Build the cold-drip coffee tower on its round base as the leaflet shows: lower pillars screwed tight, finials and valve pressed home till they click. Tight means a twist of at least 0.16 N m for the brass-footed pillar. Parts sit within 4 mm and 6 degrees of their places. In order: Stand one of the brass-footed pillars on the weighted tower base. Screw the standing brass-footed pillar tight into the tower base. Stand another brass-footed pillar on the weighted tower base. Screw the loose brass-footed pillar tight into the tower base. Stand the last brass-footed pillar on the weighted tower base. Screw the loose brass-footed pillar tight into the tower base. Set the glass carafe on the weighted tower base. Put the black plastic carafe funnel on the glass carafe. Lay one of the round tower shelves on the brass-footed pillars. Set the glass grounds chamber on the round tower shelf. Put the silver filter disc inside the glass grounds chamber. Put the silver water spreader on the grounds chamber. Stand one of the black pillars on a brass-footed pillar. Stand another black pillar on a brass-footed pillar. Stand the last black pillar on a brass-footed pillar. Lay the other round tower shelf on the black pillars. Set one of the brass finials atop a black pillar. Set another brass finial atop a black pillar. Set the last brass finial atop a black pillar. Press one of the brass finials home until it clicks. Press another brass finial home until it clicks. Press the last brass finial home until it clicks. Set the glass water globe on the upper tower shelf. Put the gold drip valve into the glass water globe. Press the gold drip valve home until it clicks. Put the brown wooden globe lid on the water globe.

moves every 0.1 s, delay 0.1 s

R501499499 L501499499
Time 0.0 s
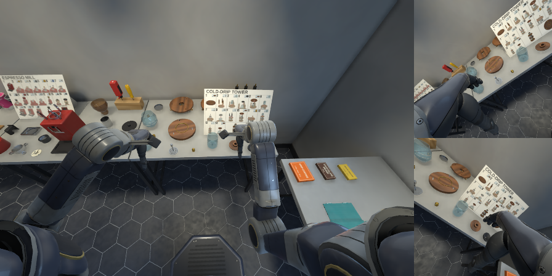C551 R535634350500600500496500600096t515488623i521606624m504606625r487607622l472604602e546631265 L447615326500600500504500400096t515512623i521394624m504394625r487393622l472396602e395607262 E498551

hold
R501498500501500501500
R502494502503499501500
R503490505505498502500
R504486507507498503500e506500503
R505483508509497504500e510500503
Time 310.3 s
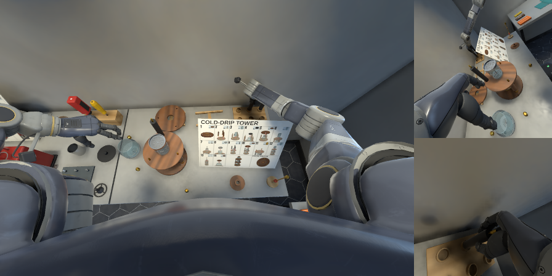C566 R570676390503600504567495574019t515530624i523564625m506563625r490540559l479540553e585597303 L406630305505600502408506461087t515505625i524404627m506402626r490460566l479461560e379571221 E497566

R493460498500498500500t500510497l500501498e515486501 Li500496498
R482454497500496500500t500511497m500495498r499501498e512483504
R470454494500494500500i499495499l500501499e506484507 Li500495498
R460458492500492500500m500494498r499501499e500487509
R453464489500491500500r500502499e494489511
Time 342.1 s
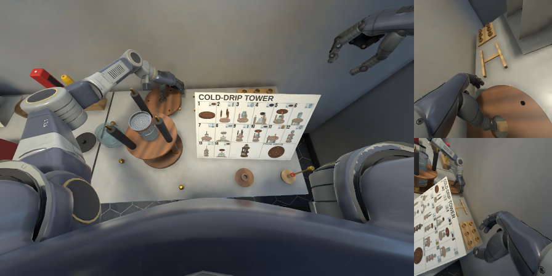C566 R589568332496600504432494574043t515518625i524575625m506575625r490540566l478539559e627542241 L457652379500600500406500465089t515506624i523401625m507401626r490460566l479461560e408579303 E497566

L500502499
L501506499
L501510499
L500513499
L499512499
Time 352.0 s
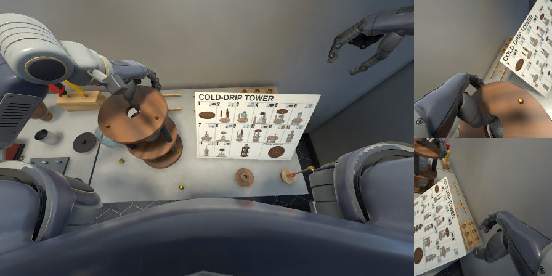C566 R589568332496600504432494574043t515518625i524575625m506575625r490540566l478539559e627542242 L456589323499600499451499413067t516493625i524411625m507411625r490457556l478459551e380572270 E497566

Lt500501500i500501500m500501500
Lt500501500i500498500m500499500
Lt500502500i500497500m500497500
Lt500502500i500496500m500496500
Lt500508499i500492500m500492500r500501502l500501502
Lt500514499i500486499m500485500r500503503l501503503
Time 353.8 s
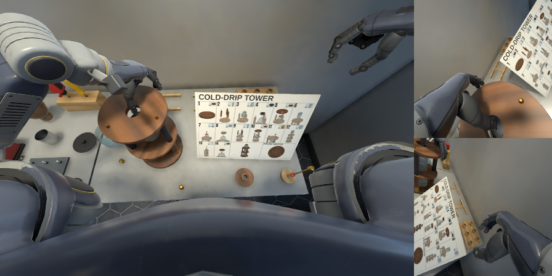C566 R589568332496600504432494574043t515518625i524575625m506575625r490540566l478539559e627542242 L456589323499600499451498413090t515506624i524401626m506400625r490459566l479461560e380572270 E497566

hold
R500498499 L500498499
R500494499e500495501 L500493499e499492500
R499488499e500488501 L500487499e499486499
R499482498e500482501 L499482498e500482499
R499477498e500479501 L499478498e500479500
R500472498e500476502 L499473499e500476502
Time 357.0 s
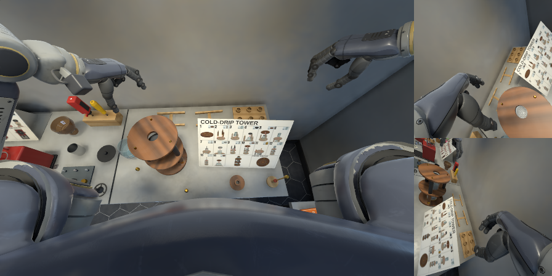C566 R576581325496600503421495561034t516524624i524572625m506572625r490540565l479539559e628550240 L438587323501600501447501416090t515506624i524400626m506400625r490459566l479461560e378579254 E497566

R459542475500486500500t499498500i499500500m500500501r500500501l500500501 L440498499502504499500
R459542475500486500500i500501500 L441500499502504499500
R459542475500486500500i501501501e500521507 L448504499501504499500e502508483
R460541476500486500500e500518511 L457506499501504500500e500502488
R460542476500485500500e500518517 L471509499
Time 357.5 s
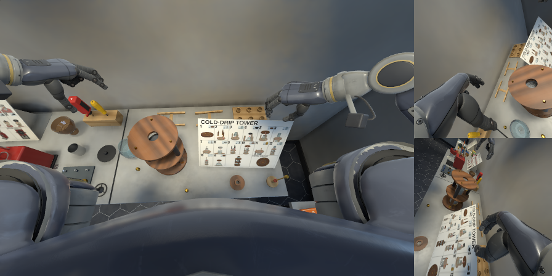C566 R553605312495600501408495538036t515522624i524572626m506572626r490540566l478539560e628562243 L409589323504600504440505420090t515506624i524400626m506400625r490459566l479461560e380584241 E497566

R460542475501485500500e499519520 L483510499
R460542475501486501500e497519525 L493507499500501500500
R460541475500486501500e495521532
R460542475500486500500e492525537
R460542475500486500500
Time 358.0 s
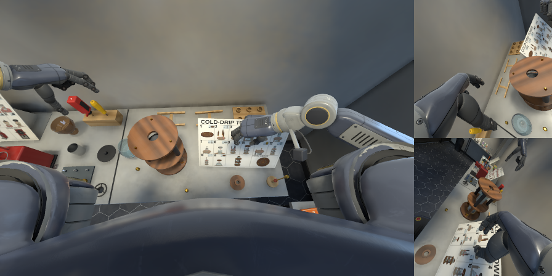C566 R531628299495600500401495511036t515522624i524572626m506572626r490540566l478539560e626573259 L404592323504600504439505421090t515506624i524400626m506400625r490459566l479461560e380586239 E497566

R460542476500486500500
R460542476501486500500
R461543476501486500500
R461543476500486501500
R461543476500486501500
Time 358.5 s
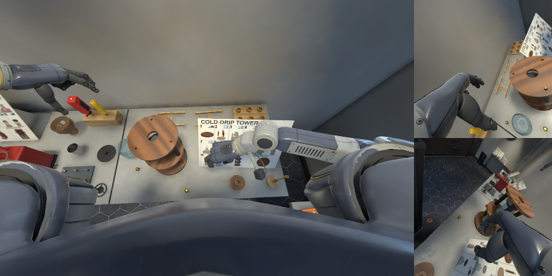C566 R509652286495600499401495485036t515522624i524572626m506572626r490540566l478539560e612593278 L404592322503600504439505421090t515506624i524400626m506400625r490459566l479461560e380586239 E497566

R461543476501486500500
R461543476501486500500
R461543477500486501500e455532510
R462544478500486501500
R464544478500487501500
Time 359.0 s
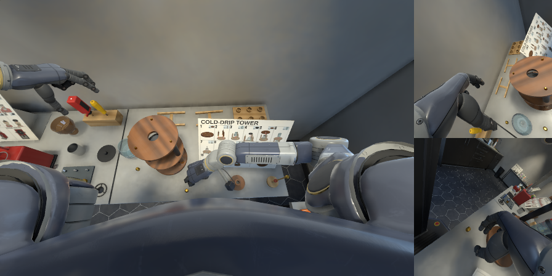C566 R487677273496600497409495459036t515522624i524572626m506572626r490540566l478539560e588611286 L404592322503600504439505421090t515506624i524400626m506400625r490459566l479461560e381586239 E497566

R469540481501489501500
R474535485501491501500
R484527491500495501500
R493520496500498501500
R498510500
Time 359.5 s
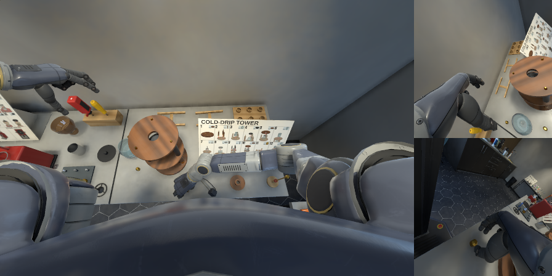C566 R476695265496600497416495446036t515522624i524572626m506572626r490540566l478539560e571620284 L405592322504600504439505421090t515506624i524400626m506400625r490459566l479461560e381586239 E497566

hold
R501499501
hold
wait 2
L502499499
L503499499
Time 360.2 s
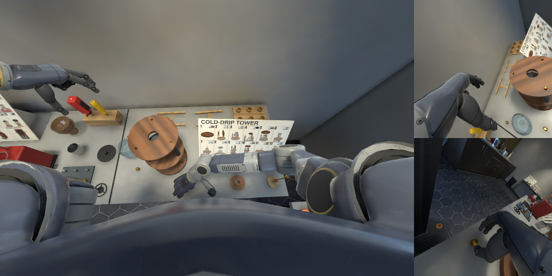C566 R475695266496600497416495446036t515522624i524572626m506572626r490540566l478539560e571620284 L405592322504600504439505421090t515506624i524400626m506400625r490459566l479461560e381586239 E497566

hold
hold
hold
R501503499
R501506499
R501511499
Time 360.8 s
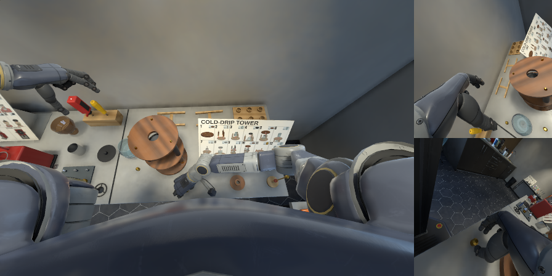C566 R476696266496600497416495446036t515522624i524572626m506572626r490540566l478539560e570620284 L405592323504600504439505421090t515506624i524400626m506400625r490459566l479461560e381586239 E497566

R500515500
R501516500
R501513499
R501506499
hold
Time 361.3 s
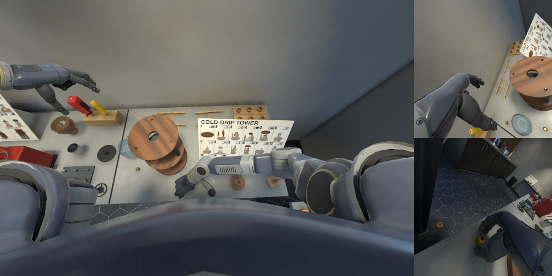C566 R475704266496600497416495446036t515522624i524572626m506572626r490540566l478539560e568622282 L405592323504600504439505421090t515506624i524400626m506400625r490459566l479461560e381586239 E497566

hold
R501500499t500504501i500494500m500494500
hold
Ri500494500m500494500
Rt500507500i500494500m500494500
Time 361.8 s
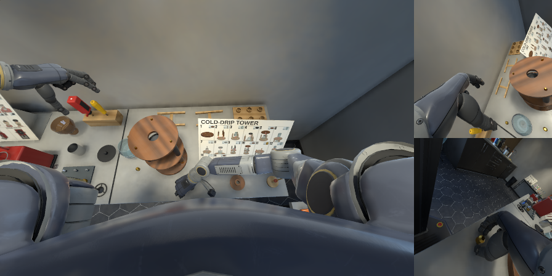C566 R475703266496600497416495446029t515523625i524567626m506567626r490540566l478539560e568622282 L405592323503600504439505421090t515506624i524400626m506400625r490459566l479461560e381586239 E497566

R501501499t500508500i500494500m500494500
Rt500508499i500493499m500494499
Rt500508499i499493499m500494499
Rt500508499i499494500m500494500
Rt500504499
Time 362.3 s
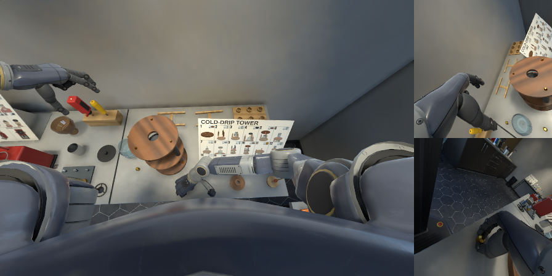C566 R475703266496600497416495446014t515530625i524558625m506559626r490540566l478539560e568622282 L405592323504600504439505421090t515506624i524400626m506400625r490459566l479461560e381586239 E497566

Rt501504498i500500499m500499499
Rt501509497i499498498m500498497r500500497l501500498
Rm500498498
Rr500500497l501500497
Ri500497499m500496499r500500497l501500497
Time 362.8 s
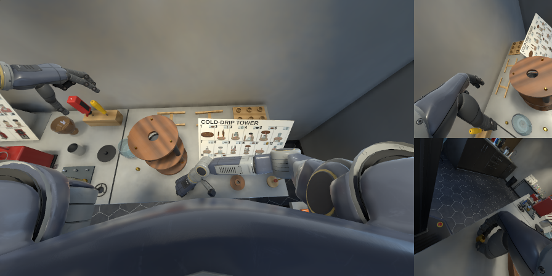C566 R476704266496600497416495446013t515531624i523558625m506559625r490540564l479539558e568622282 L405592323504600504439505421090t515506624i524400626m506400625r490459566l479461560e381586239 E497566

hold
hold
R500491499r500500497l500500498
R500480499
R501467500
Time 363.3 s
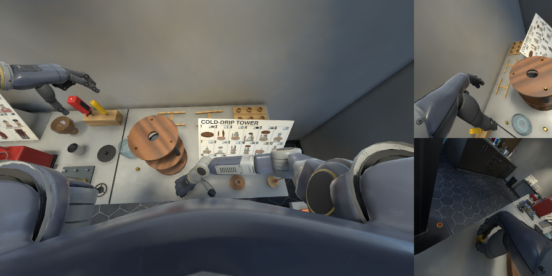C566 R475700266496600497416495446012t515532624i524558625m506558625r490540560l479539554e569621283 L405592323504600504439505421090t515506624i524400626m506400625r490459566l479461560e381586239 E497566

R501457499t500506499r500501498l500501499
R500447500
R499441500
R497439502i499497499r499501499l500501499
R494439504
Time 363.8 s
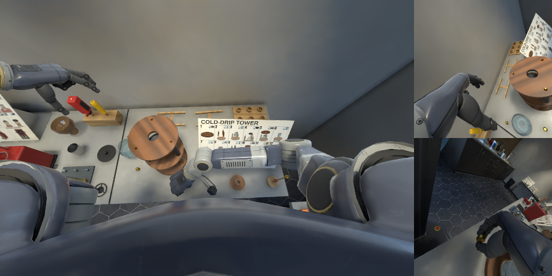C566 R474671267495600497416495446011t515532624i524558625m506558625r490541558l479540553e574616289 L405592323504600504439505421090t515506624i524400626m506400625r490459566l479461560e381586239 E497566

R491440507
R488441509e481486526
R485442511e475481531
R481444514
R476448519
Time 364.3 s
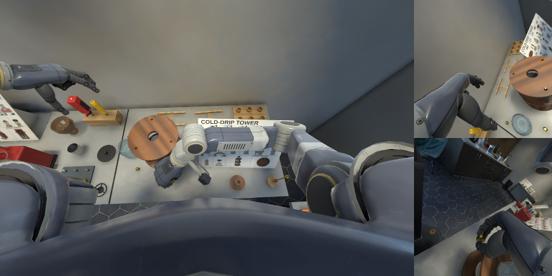C566 R467639273496600497416495446012t515532624i524558625m506558625r490542558l478541552e563607303 L405592323503600504439505421090t515506624i524400626m506400625r490459566l479461560e381586239 E497566

R472452522 L501499498
R467458526500500500500
R462464529e461467520
R460474531e462470514
R460484531e465476507
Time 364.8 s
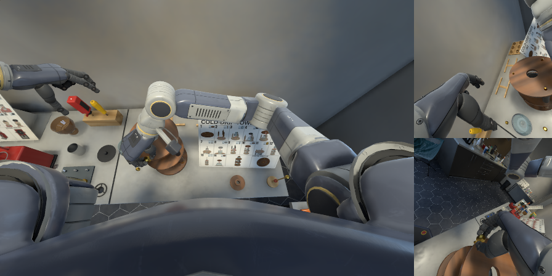C566 R447618288497600497416496446012t515532624i524558625m506558625r490542558l478541552e542591314 L405592322503600504439505421090t515506624i524400626m506400625r490459566l479461560e381586239 E497566

R467497526
R477506519
R488513510
R496515503
R501511500
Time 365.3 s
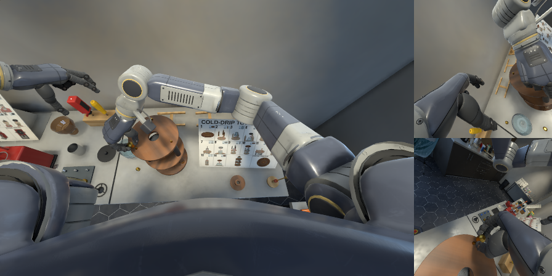C566 R436621297496600497416495446012t515532624i524558625m506558625r490542558l478541552e533589313 L405592322504600504439505421090t515506624i524400626m506400625r490459566l479461560e381586239 E497566

Rm499495498r500501500
hold
hold
R502501499
R503502499
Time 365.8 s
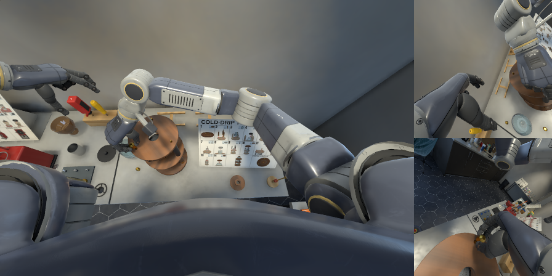C566 R436622297496600497416495446011t515532624i524558625m506558625r490542558l478541552e533589313 L405592322504600504439505421090t515506624i524400626m506400625r490459566l479461560e381586239 E497566

R503504499
R502504499
R501504499
R501504499
R501504499
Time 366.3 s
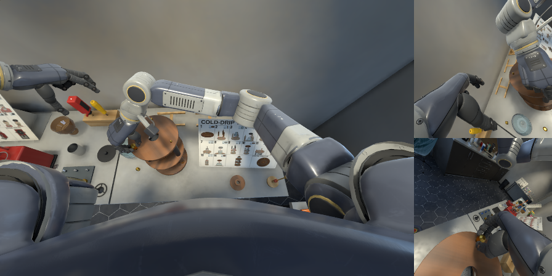C566 R436625297496600497416495446011t515532624i524558625m506558625r490542558l478541552e534591313 L405592322504600504439505421090t515506624i524400626m506400625r490459566l479461560e381586239 E497566

R501504499
R501504498
R501504498
hold
R501500499
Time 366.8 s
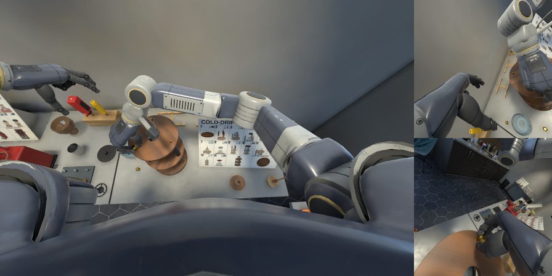C566 R436627297496600497416495446011t515532624i524557625m506558625r490542558l478541552e534592312 L405592322504600504439505421090t515506624i524400626m506400625r490459566l479461560e381586239 E497566

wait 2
Rt499503499i500499500m500498499
Rt500501500i500499500m500499500
Rt500498500i500502500m500502500
Rt500497500i500503500m500503500
Rt500496500i500505500m500504500
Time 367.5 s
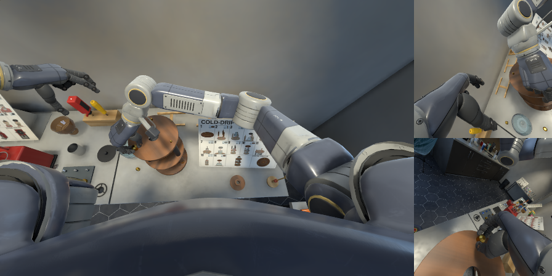C566 R436627297496600497416495446013t515531624i524559625m506559625r490542558l478541552e534592312 L405592322504600504439505421090t515506624i524400626m506400625r490459566l479461560e381586239 E497566

Rt500491500i500509500m500510500r500500502l500500502
R502500499t500489500i500510500m500510500r500500503l500500503
Rt500489500r500500504l500499503
Rt500492500m501503500r500498506l500500503
Rt501494500r500498504
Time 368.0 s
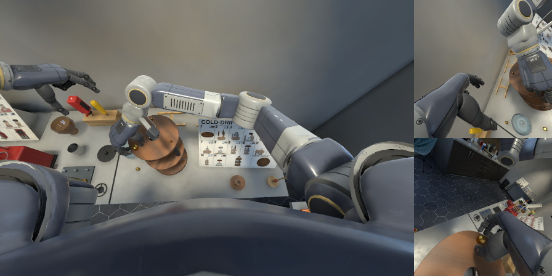C566 R436627297496600497416495446034t515521624i524570625m506570625r490542561l478540555e534592312 L405592322504600504439505421090t515506624i524400626m506400625r490459566l479461560e381586239 E497566

Rr500498503l500500502
Rr500500502
Rt500498501
Rt500499501l501500501
Rt500500501
R501495499t500500501 L501504500t500491500i500507500m500508500
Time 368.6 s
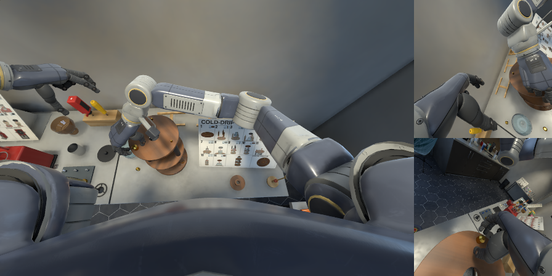C566 R436627297496600497416495446037t515519624i524570625m507570625r490540566l478540558e534592312 L405592322504600504439505421090t515506624i524400626m506400625r490459566l479461560e381586239 E497566

R501487499t500500501l500499501 L499511502500499500500t500487500i500511500m500512500
R505481499t500503500e502491506 L496522504500498500500t500488500i500510500m500512500
R511481499500501500500t500504499 L494534506500498500500t500489500i500510500m500512500
R523485501500504500500 L492543508501498501500t500488500i500511500m500512500
R539490503500506500500 L491550510501497501500t500488500i500510500m500512500e516524495
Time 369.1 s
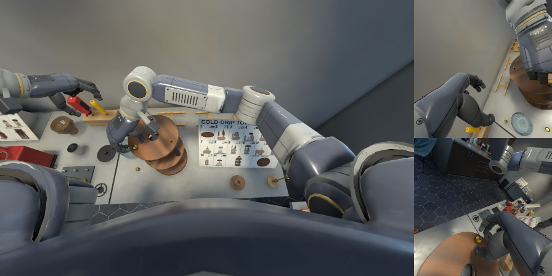C566 R441619297496600498415495448034t515522624i524570625m507570625r490540566l478539559e539589315 L402607326503600504442505419057t515489625i524416626m506418625r490459566l479461560e386594237 E497566

R553494505500508500500 L491555511500497500500t500490500i500511500m500507500e516522496
R561496506500510500500 L490556510500497500500t500498500i500506500m500505500e516521498
R564498506500510500500 L489556510500497501500t500498500i500505500m500503500e516521501
R565499506499510500500 L489556511501497501500t500498499i500503499m500503499e516519503
R565501506499510499500 L489557511501497501500t501487497i499508498m500507498r500500498l500500498e514516506
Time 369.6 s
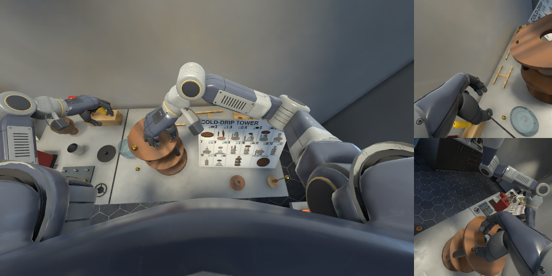C566 R472617301494600498407494464033t515523624i524570625m507570625r490540566l478539559e569598309 L395638332503600504446505416038t515480624i524427626m506427625r490459566l479461560e394606237 E497566

R564501506500510499500 L489557510500497501500t500497500i500503500m500502500r500501500l500500499e513513509
R564502506500510499500 L489557510500497500500t501491498i499505499m500505499r500500498l500500498e511512512
R565502506500510499500 L489556511501497500500t499506502i500496501m500497501r500500501l500500501e509510515
R565503506500510499500e542509450 L490556511501497501500e508508518
R565503507499510499500e536506446 L490556511501497501500e508506522
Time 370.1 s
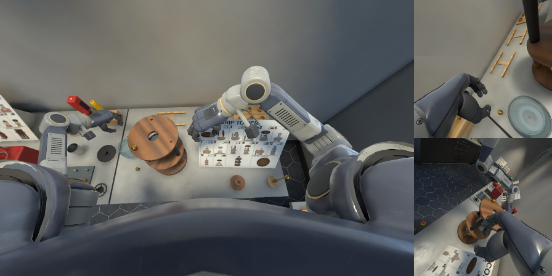C566 R507618305494600500402494483033t515523624i524570625m507570625r490540566l478539559e596606285 L389670338503600504451505413032t515476624i523429625m506429625r490460565l479461559e399612244 E497566

R565504507499510499500e528505445 L491553510501497501500e507504525
R565504506500510499500e521504446 L492547508501497501500
R565505506500510499500e515502449 L494537506
R565505507499510499500e510500455 L497526503
R565506507499510499500e507497461 L499515501500499500500
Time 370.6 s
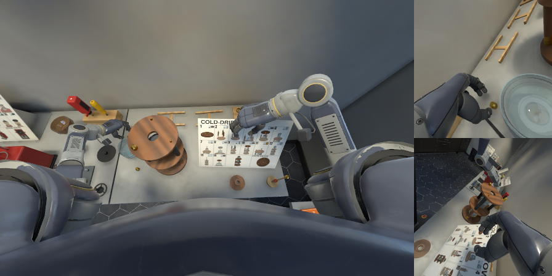C566 R541620309494600500400494503033t515523624i524570625m507570625r490540566l478539559e606609256 L385694342502600505454505411036t515479625i523428625m506428625r490460566l479461560e402613257 E497566

R565507507500510499500e505496467 L500506500
R565507507500510500500e505495473
R565508507500510500500e505493480
R561509506500509499500e505493485
R554510505500508499500e505493490
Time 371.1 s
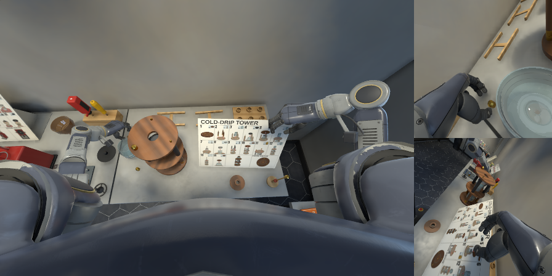C566 R575625314494600501403494522033t515523624i524570625m507570625r490540566l478539559e608606242 L385695342503600504454505411036t515479625i523428625m506428625r490460566l479461560e403613258 E497566

R543511504500507499500
R530511503500505499500
R517508501500503499500
hold
R501500499
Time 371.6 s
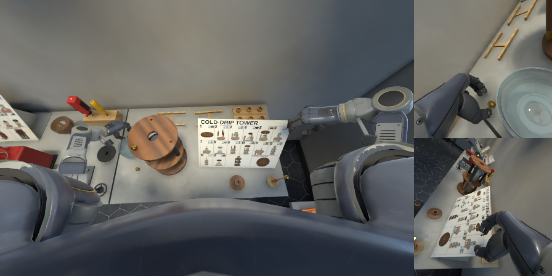C566 R590629315495600502405495529033t515523624i524570625m507570625r490540566l478539559e608605240 L385695342503600504454505411036t515479625i523428625m506428625r490460566l479461560e402613258 E497566

hold
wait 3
R499500499 L499500500
hold
hold
hold
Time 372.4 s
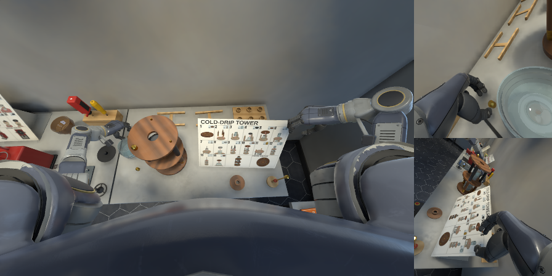C566 R589629315495600502405495529033t515523624i524570625m507570625r490540566l478539559e608605239 L384695343503600504455505411036t515479625i523428625m506428625r490460566l479461560e403613259 E497566

L501502499
L501506498
L501511499
L500515499
L500514499
